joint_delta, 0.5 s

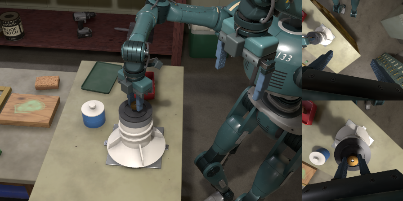R joints 104 27 -95 77 -78 94 -145, 535 -137 212, 0 1 -100, -25 97 1, 29. L joints 152 9 -147 43 156 -115 17, 463 198 532, 0 0 -100, 0 100 0, 110. Torso joints 405. Base. Camera 924 592 1002, -38 -62 -68, -86 51 1

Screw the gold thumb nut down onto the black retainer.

R500500500500500500505521 B500500500
